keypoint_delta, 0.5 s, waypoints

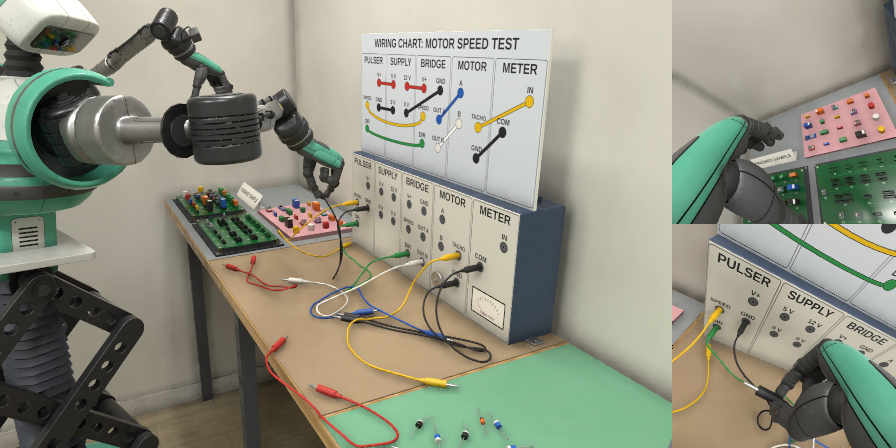R -33 317 1194, -6 98 17, 95 1 31, 0, tips 16 37 123, 16 58 124, 7 45 63, -10 43 56, -22 42 51. L -320 157 1490, 0 100 0, -70 0 -71, 96, tips 15 12 123, 21 -106 124, 4 -106 125, -13 -107 122, -28 -104 102. Base. Camera 510, 0 31 95, 100 1 0

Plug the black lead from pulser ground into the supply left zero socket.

R508509512500496518502499503t502511496i502489496m500500500r500500500l501500500 L500500500 B500500500
